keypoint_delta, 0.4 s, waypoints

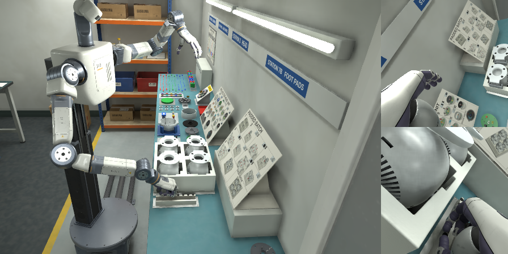R -72 904 988, 6 100 2, 96 -6 26, 0, tips 17 35 105, 18 57 108, 6 44 70, -10 41 63, -21 40 57. L -5 357 1565, 0 100 0, -81 0 59, 96, tips 15 21 118, 21 -114 119, 4 -115 121, -13 -115 117, -28 -113 96. Base. Camera 929, 2 47 88, 100 -4 0

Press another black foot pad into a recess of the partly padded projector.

R500499500t500500501i500499499m500500500r500500500l501500501 L500500500t500500500i500499499m500499499r500501500l500500500 B500500500
